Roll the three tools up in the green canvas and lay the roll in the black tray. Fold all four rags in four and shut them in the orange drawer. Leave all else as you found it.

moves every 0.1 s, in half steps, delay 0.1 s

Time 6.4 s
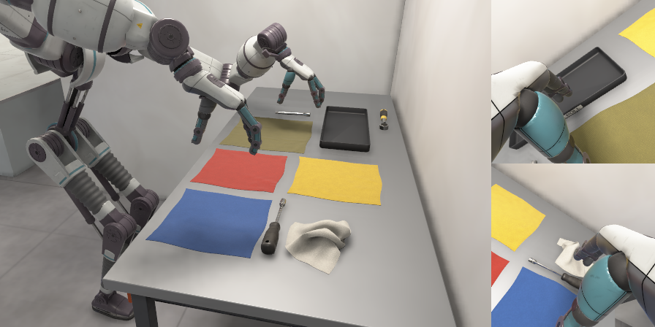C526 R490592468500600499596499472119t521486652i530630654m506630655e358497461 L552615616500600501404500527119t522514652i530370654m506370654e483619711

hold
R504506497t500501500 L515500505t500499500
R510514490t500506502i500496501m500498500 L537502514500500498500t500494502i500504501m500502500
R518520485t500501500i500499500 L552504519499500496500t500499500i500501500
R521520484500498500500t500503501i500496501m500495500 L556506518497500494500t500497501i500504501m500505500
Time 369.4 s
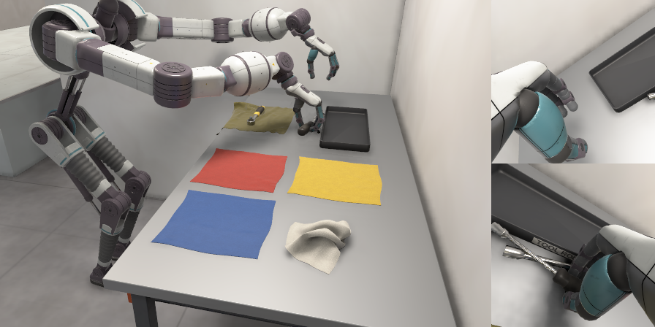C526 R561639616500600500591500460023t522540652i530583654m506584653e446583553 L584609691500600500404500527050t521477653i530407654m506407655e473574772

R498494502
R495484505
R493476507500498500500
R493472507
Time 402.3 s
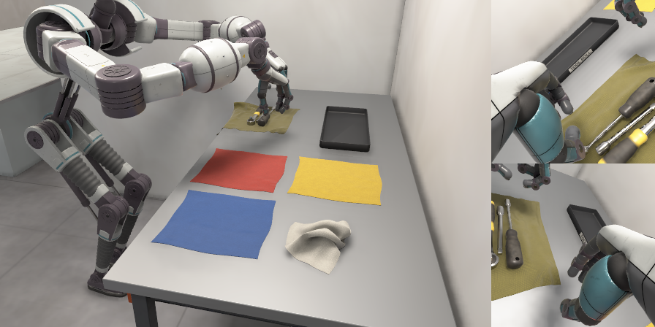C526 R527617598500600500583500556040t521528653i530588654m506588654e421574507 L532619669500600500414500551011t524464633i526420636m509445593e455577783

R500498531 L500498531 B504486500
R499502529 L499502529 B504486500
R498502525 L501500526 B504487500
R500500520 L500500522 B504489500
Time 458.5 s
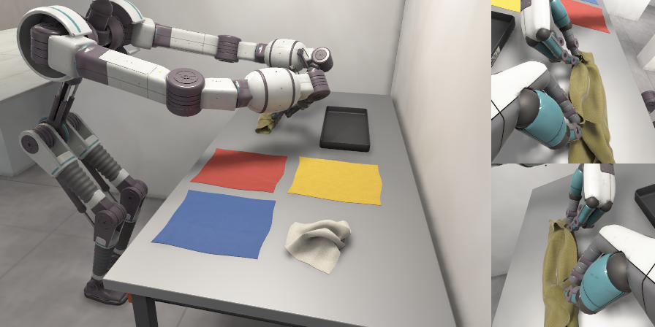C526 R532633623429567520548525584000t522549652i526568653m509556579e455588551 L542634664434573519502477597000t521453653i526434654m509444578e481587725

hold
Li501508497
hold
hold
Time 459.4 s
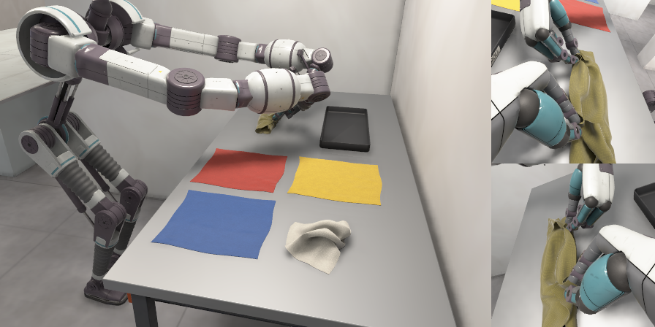C526 R533634622429567520547525584000t522549652i526568653m509556579e456588552 L543636663435573519502477597000t521453653i525434654m509444579e481588724

R502502498t501513496i501488496 Lt501494498i500502499m500501506
R499500496t501511496i501490496m500500501 L502500502t501502500i499495501m500500507
R499502494t501504499i501496499m500498504 L503500504t501503500i499493501m500502510
R501500492t500494501i499505501m500499511 L503500506m500501509
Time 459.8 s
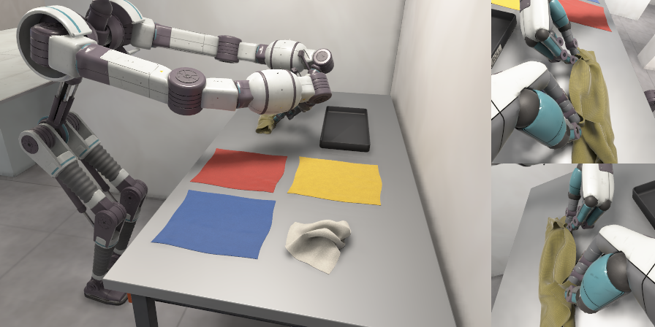C526 R534635622428567520547525584000t522549652i525568654m509556579e456588554 L543636664435573519502477597000t521453653i525433654m509445584e482588723

R500500490t500493501i498507501m499501510 L503500508t500503500i499496500
R498500490t500491501i498508501m499501508 L504500509t500503500e500494502
R499500492t500495501m500500504 L504500509i499498500e500492502
R499500492t500496500i500503500 L503500508t500503500i500498500
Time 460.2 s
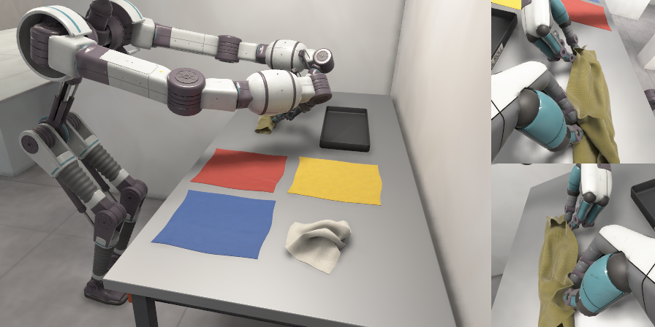C526 R534635620428567520547526584003t521542653i524575655m508555590e456588552 L544636665435573519502477597000t521457653i524426655m509446593e482587723

R499500492t500495500i499505500m500499501 L503500508t500506500i499495500
R499498492497502496500t500492500i499508500 L503500508500498498500t500508500i499492500
R499494492494504491500t500497500i499503500 L505494507501496492500t500505500i499495500
R500488490492506487500t500498500i500501500e488484455 L505488507502494487500t500501500i500499500
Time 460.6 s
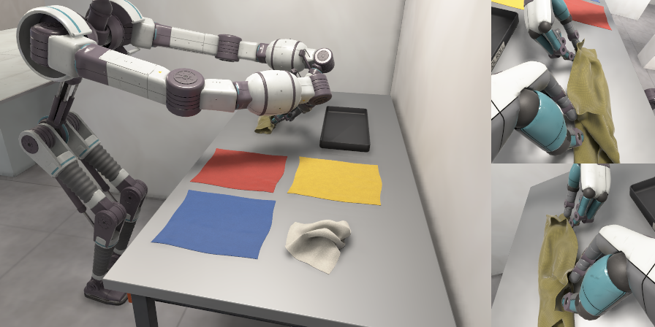C526 R534635619429567520548526584012t521535653i523581655m508554593e455588551 L545636667435574518501477597009t521463653i523421655m509446593e482586724

R499484492492506487500t500498500i500502500 L505482507501494486500t501502500i500498500
R501478492491506485500t500497500 L505480507499494486500t500504500i499496500
R501478494491506485500t500499500i500501500 L507478507499492486500t500501500i500499500
R502476489492508487500t500498500i499502500 L510476508500492488500t500502500i500498500
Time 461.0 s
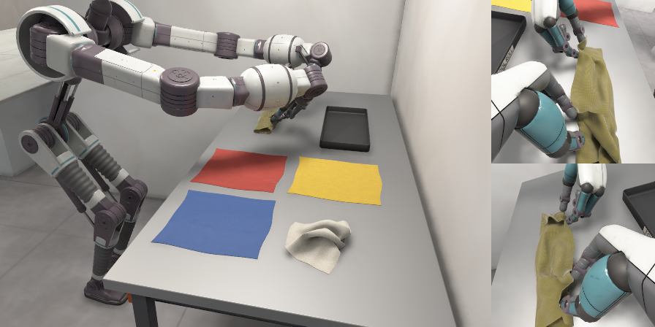C526 R534632617436575518553526580016t521532653i523584655m508554593e453585542 L546633668441579517495476597014t521466653i523418655m509446593e480585730

R501476492492506487500t500499500 L507474507500494488500t500502500i500498500
R500476490492506487500 L505476505501494486500
R499478492491506485500 L503476506501494486500
R495482493491510485500 L502478510501490486500
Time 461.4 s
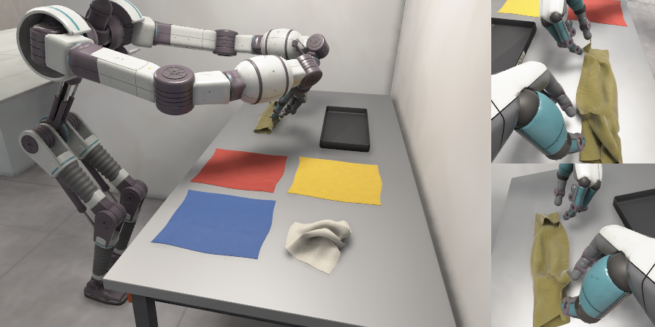C526 R535627615445582516560526576018t521531653i522585655m508554593e450581535 L548629669448584515488476596017t521469653i523415655m509446593e478582737

R491484494491514485500 L499480508499486486500e478486549
R488484492492516487500e477474451 L496484511501484486500
R487484494490518488500e478472455 L492484512501482484500
R483484495489518486500 L488484512501482484500
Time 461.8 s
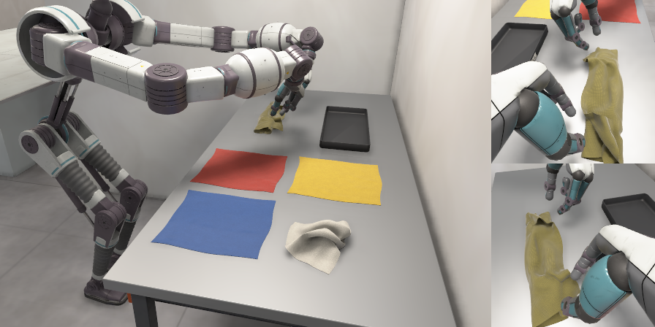C526 R533624613455588514569524569018t521531653i522585655m508554593e446577526 L549625671456589512477476595018t521469653i523415655m509446593e474580746

R479486496489518486500 L486484513499482484500
R477484496491516485500 L484484511499482484500
R475488496490516488500 L482484511501482484500
R471490497490518488500 L478486514501482484500
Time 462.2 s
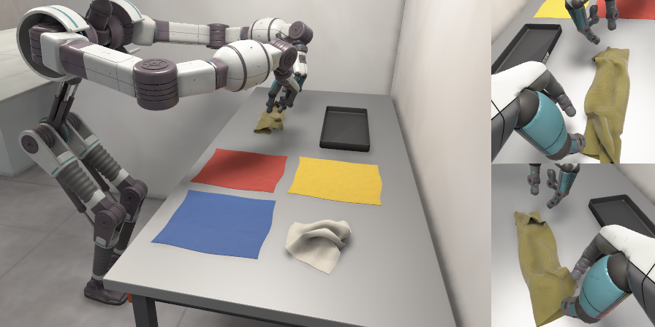C526 R530621612466593512579521557018t521531653i522585655m508554593e441572517 L546622673466594508463479590018t521469653i523415655m509446593e467578757

R471486497489518486500 L476486515501482486500
R467488498489516486500 L474486515499482486500
R465488500489516486500e481474475 L472486515499484484500
R463490499490518488500e479472473 L470488516501482484500
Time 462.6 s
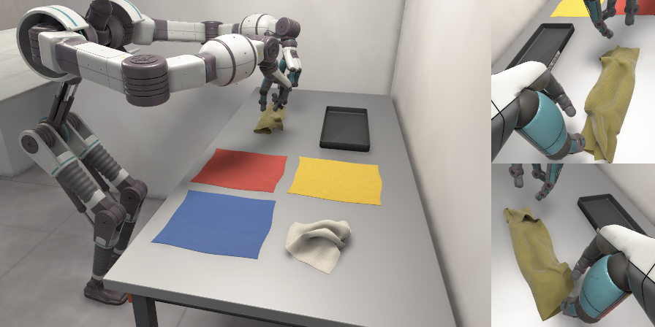C526 R524619611477597509588517545018t521531653i522585655m508554593e436568510 L542619676476597505449483584018t521469653i523415655m509446593e459576768

R461490499490518488500e484474481 L470488516501482484500
R471492499492512489500e487482484 L476490511500488490500
hold
R500500500498502500500 L500500500500498500500
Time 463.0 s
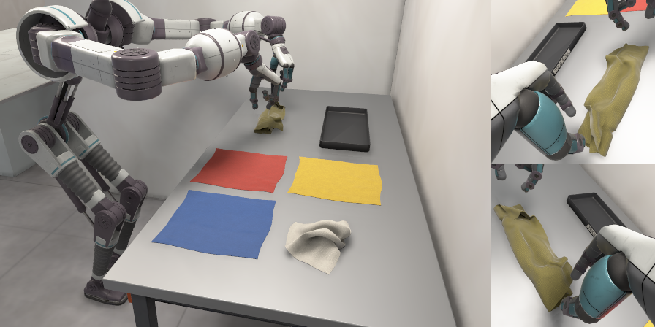C526 R518617611487599504594511534018t521531653i522585655m508554593e433563506 L537616679486599504438489578018t521469653i523415655m509446593e451574777

hold
L502502500500500500500
hold
hold
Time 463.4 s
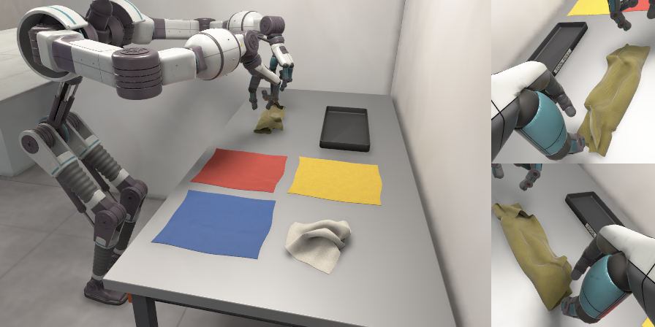C526 R518617611487599504594511533018t521531653i522585655m508554593e433562506 L537617678487599504438489577018t521469653i523415655m509446593e451574777

hold
R498500500
L500500500
R498498500 L498500500
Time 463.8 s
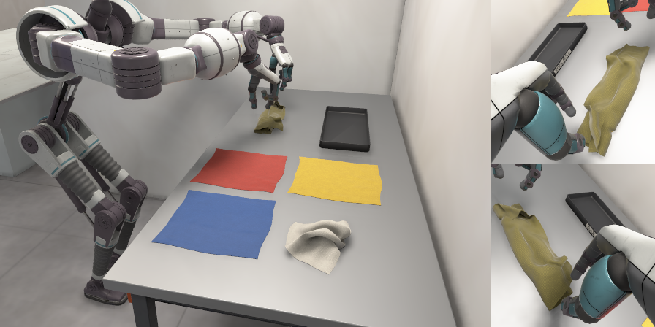C526 R517617611487599504594511533018t521531653i522585655m508554593e433562506 L537616679487599504438489577018t521469653i523415655m509446593e450574777

hold
hold
L478502490504498501500
L456502482506496501500
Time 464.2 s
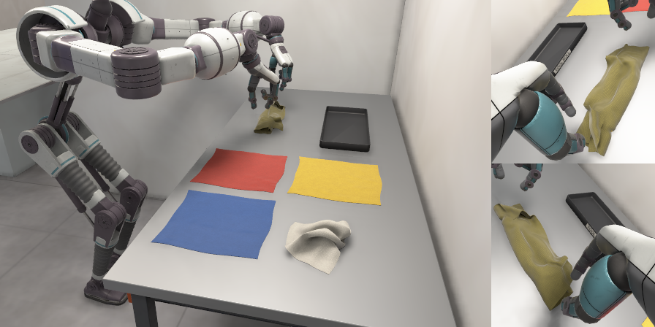C526 R517616611487599504594511533018t521531653i522585655m508554593e433562506 L536616679487599504438489577018t521469653i523415655m509446593e450574777

L447504475506496501500
L449506479506494501500
L454508480507494503500
L460510483507496503500
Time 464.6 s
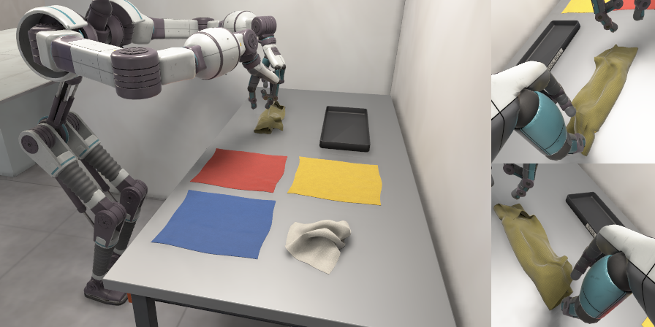C526 R517616611487599504594511533018t521531653i522585655m508554593e433562506 L527617674486599508435485575018t521469653i523415655m509446593e449574779

L467512484507496503500e502494500
L471514487506494501500
L476512490508494501500
L480514491507496503500
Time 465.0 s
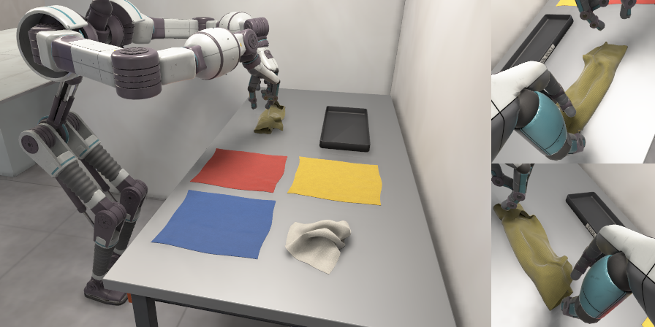C526 R517616611487599504594512533018t521531653i522585655m508554593e433562506 L519620671485598512432481571018t521469653i523415655m509446593e449573779

L488516492507496503500
L493518495506496501500
L498522498504496501500
L500526500
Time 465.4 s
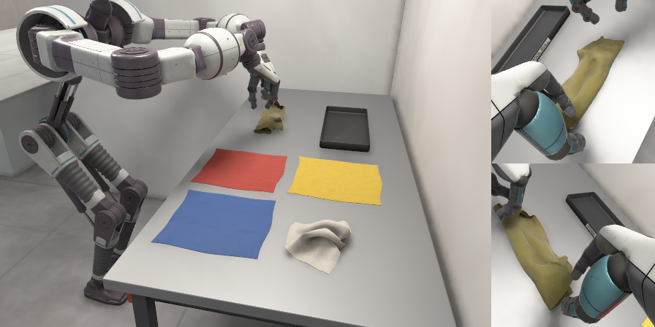C526 R517616611487599504594511533018t521531653i522585655m508554593e433562506 L516623670483597516430477568018t521469653i523415655m509446593e451574777

L504528501
L507524503
L509516504
L513506506
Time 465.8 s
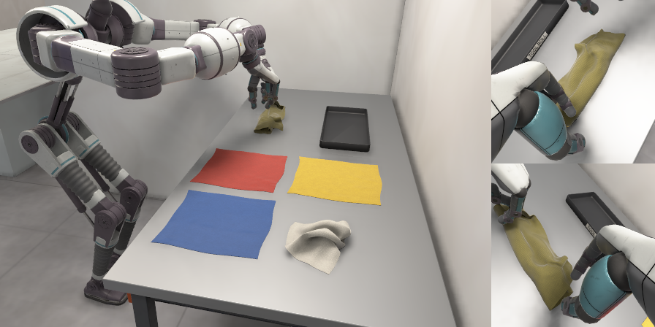C526 R517616611487599504594511533018t521531653i522585655m508554593e433562506 L517628670482597517430476567018t521469653i523415655m509446593e451576777

L518502509
L522500510
L526502511
L529502513
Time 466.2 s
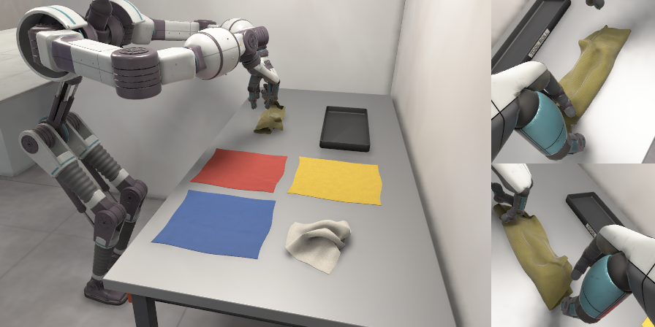C526 R517616611487599504594511533018t521531653i522585655m508554593e433562506 L520629672482597517430476567018t521469653i523415655m509446593e451576777

L529502513
L531500513
L530502511
L528502511
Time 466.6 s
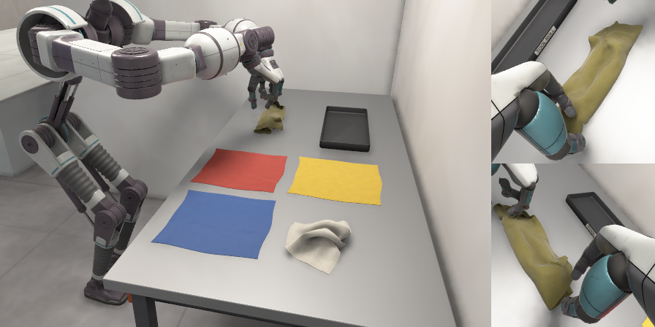C526 R517616611487599504594511533018t521531653i522585655m508554593e433562506 L526629675482597517430476567018t521469653i523415655m509446593e452576776

L528504509e507494495
L528506509
L530510509
L532512508
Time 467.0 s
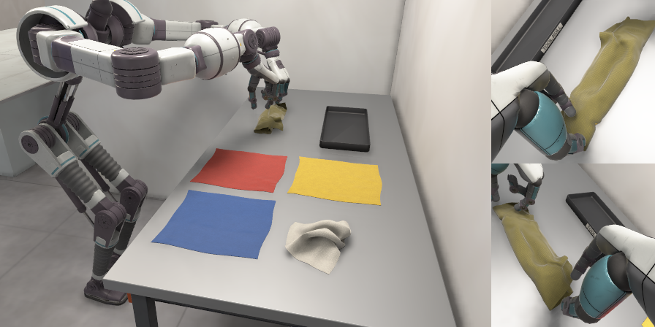C526 R517616611487599504594511533018t521531653i522585655m508554593e433562506 L532630677482597517430476567018t521469653i523415655m509446593e454576774

L532512510
L532514508
L528512507
L523512504
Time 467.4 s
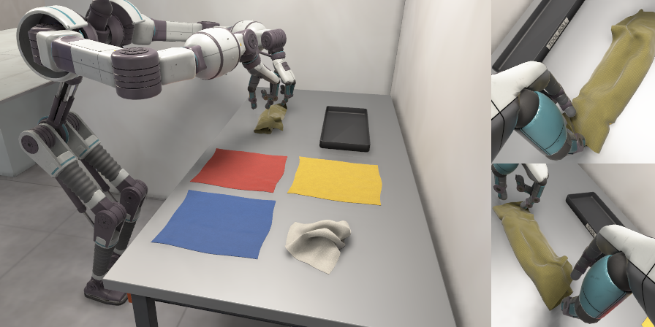C526 R517616611487599504594511533018t521531653i522585655m508554593e433562506 L539633679482597517430476567018t521469653i523415655m509446593e455577772

L517508505
Rt500498500i500501500 L511506502500500498500t500501500i499499499
R500500500502508498500i500502500 L505500503497492496500t500502500i499498499
R500500500504516497500 L500496502493484495500i500499500
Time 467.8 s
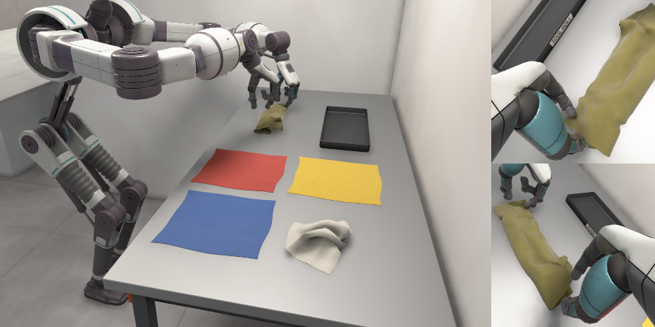C526 R517616611487599504594511533018t521531653i522585655m508554593e433562506 L543635680482597516430476567018t521469653i523415655m509446593e457578770

R498502502503520495500t500497500i499503500 L498492500491480494500t501503500i500497500
R499502504503522495500t500498500i499501500 L496490499489480494500
R499504508503522495500t500496500i499503500 L493488497489480494500t500504500i499496500
R502504510503520495500t501499500i500501500 L493486495489480496500t500502500i500498500
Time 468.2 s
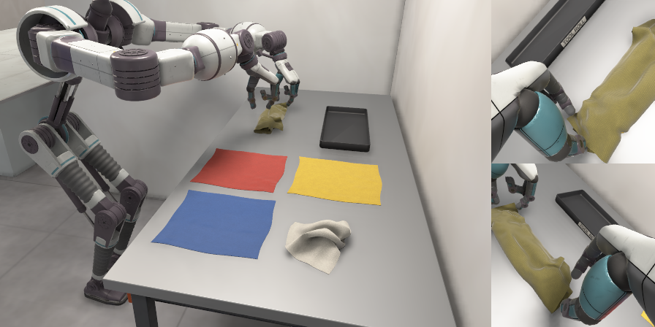C526 R517617612490599508598508520023t521528653i522588655m508554593e432563505 L543633679484598509421482559023t522472653i523412654m509446593e454578774

R502504510503520495500t501496500i500504500 L492482491489480496500t500504500i499496500
R502504510503520495500t500499500i500501500 L490478490489482494500t500502500i500498500
R502504512501522496500t500496500i499504500e510498510 L486474490491482494500t500504500i499496500
R502504512501522496500t500499500i500501500 L484472489491480496500t500502500i500499500
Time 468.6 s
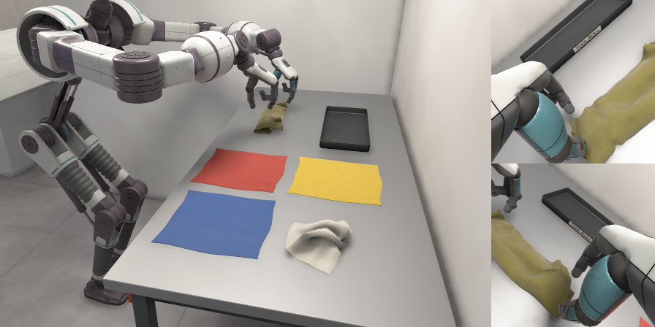C526 R518617614495599512600505506027t521525653i522591655m508554593e433565506 L541630677488599499413490548028t521476653i522408654m509446593e450578777

R503504514503520495500t500496500i499504500 L481470487489480496500t500504500i499496500
R502508512504520497500t500499500i500501500 L479470486489480496500t500502500i500499500e486484515
R503506514503520495500t500496500i499504500 L474466482489480494500t500505500i500496500e484488515
R502504512501520496500t500495500i500504500 L474466482491482494500e488488512
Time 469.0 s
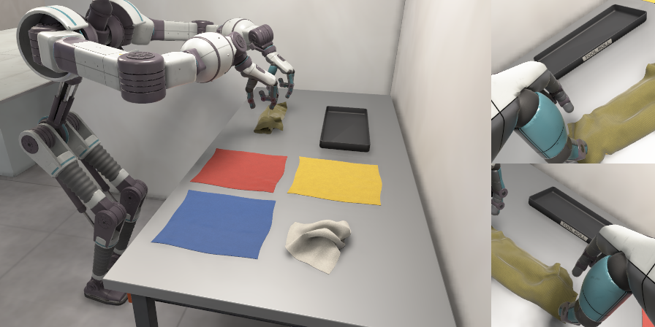C526 R519618616499599515600502491031t521522653i522594655m508554593e436566509 L538624674492599490407496536033t521479653i521405654m509446593e447576780

R499504508t500496500 L482480489493488497500e491498508
R500502502500506500500 Lt500501500e498496502
hold
R502502500500500500500
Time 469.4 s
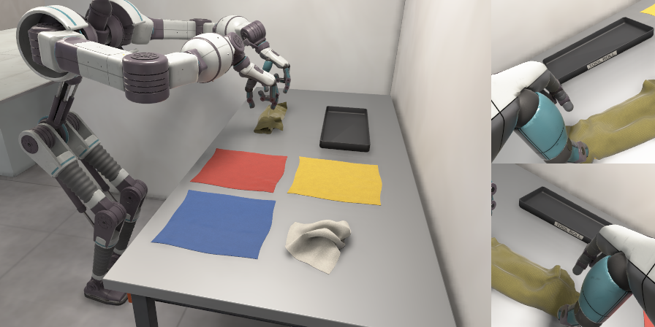C526 R519619618503599516598500481037t521518653i522598655m508554593e437567511 L534619672496599485404500527038t521482653i521402654m509446593e445575782

L500500500
hold
Lt500501501i500498501m499500501
Lt500507502i501490502m499498514
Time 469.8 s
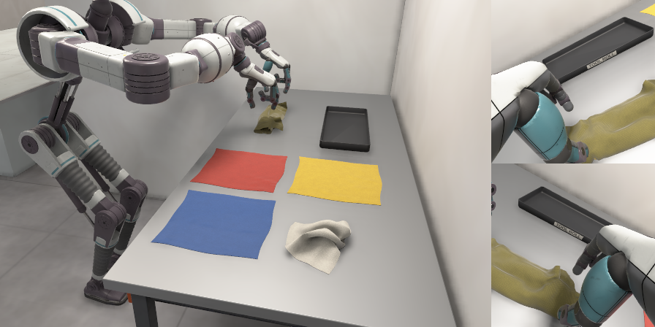C526 R519619618503599516598500481037t521518653i522598655m508554593e438567511 L534619672496599485404500527038t521483653i521402654m509446593e445575782

Lt500518501i504479501m498486538
Lt501524499i506478499m497452555
Lt500523497i507480497m498429544
Lm499440520
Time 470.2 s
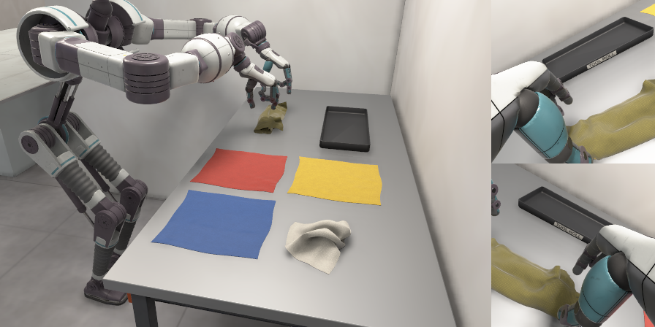C526 R519619618503599516598500481037t521518653i522598655m508554593e438567511 L534619672496599485404500527073t521500654i525382656m507430634e445575782

Lm500473502
Lm500490499
hold
hold
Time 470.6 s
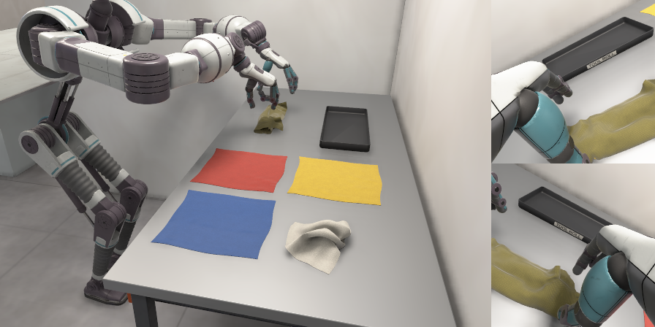C526 R519619618503599516598500481037t521518653i522598655m508554593e438567511 L534619672496599485404500527119t521514652i530371654m505373654e445575782

Rt500497501i500504501m500500503
Rt500489501i502513501m499504521
Rt500478501i505523501m498520546
Rt501475499i506524499m498558555
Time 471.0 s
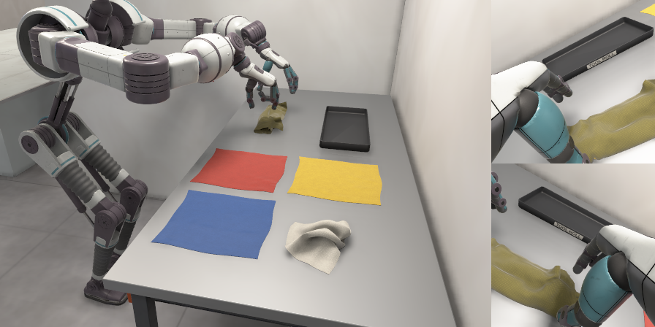C526 R519619618503599516598500481044t521514654i522603656m508554600e438567511 L534619672496599485404500527119t521514652i530371654m505370654e445575782

Rt501480497i506517497m499570537
hold
Rm500524500
hold
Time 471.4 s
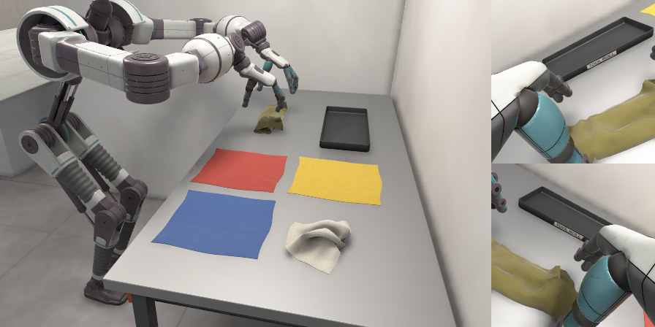C526 R519619618503599516598500481117t522488652i529629654m506623655e438567511 L534619672496599485404500527119t521514652i530371654m505370654e445575782

Rt500499500
hold
hold
hold
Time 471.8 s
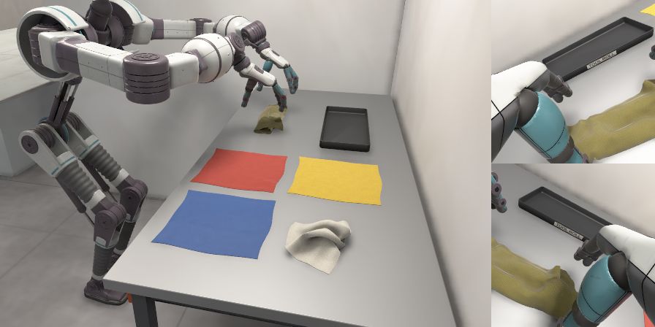C526 R519619618503599516598500481119t522486652i530629654m506630654e438567511 L534619672496599485404500527119t521514652i530371654m505370654e445575782

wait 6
R501506508t500501500i500498501m500499500 L497506494t500498501i500501501m500502500
R503510514t500505501i500495501m500498500 L494512491t500496501i500503501m500504500
R505514517500502500500t500501500i500497501 L494516489
R505512517t500503501i500498500m500496500 L496514489i500501500
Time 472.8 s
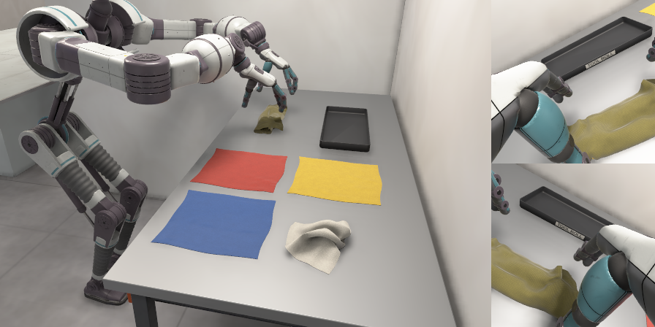C526 R519620620503599516598500481119t522488652i529626655m506629654e438568512 L534620671496599485404500527119t521512652i530373654m505372654e446575781

R505514517t500505501i500503499m500499500 L496514489t501497501i500500499m500503500
R503512516t500510502i500501499m500498500 L496514489t501496501i500497499m500502500
R503514514500502500500t499502500i501506498m500498500 L494516491t500499500i500494498
R504512513t499502499i501502498m500495500e508500513 L494516491t500498499i500497498m500504500
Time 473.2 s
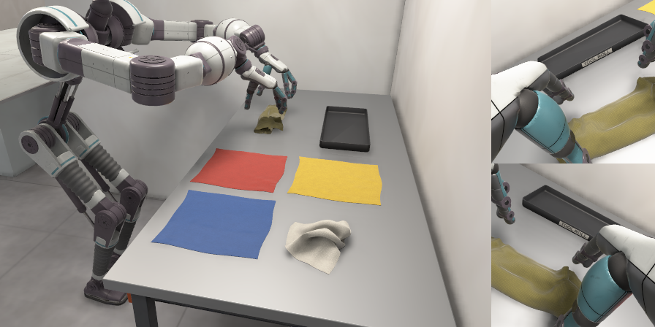C526 R520623623503599516598500480109t522494654i529621656m506626654e441570516 L533623668496599485404500527110t522508654i529380656m505375654e446577781

R504514511t500501499i500503498m500495500 L497516492t500498499
R504512511t500504500i500501498m500495500 L497516492t500496500i501500498m500505500
R501516508500502500500t500503500i500499498m500495500 L497518492t500497500i501501498
R501514508t500503501i500504499m500499501 L497514492t500495501i500495499
